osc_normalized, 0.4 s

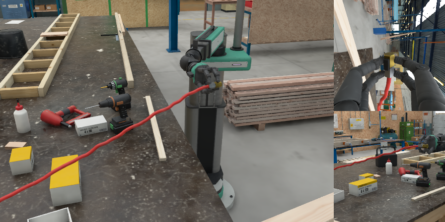R 845 -149 420, 95 31 -8, 8 2 100, 15, tips 18 -16 145, 18 15 144, -18 15 144, -18 -17 146. Camera 1999 -377 856, -90 4 -43, 4 100 0

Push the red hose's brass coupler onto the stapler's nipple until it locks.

[-0.689, -0.386, -0.036, -0.015, 0.039, 0.025, 0.99, 0.000, 0.000, 0.000, 0.000, 0.000, 0.000, 0.000, 0.000, 0.000, 0.000, 0.000, 0.000]
